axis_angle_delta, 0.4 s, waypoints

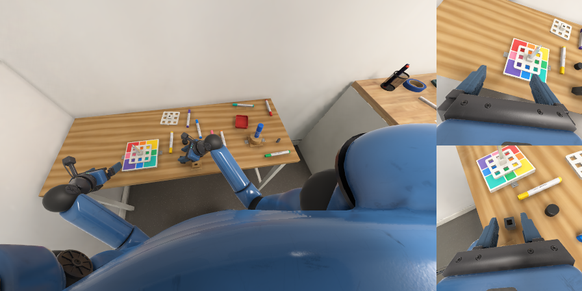R 473 64 78, 30 66 -69, 91 -42 0, 48. L 455 384 150, 71 0 -71, 0 -100 0, 94. Base. Camera 96 -18 740, 50 -14 -86, -27 -96 0

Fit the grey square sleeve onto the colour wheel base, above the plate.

right position: 0.4 1.4 -3.7; rotation: -0.03 0.00 1.00 2.2
left position: 0.0 0.0 0.0
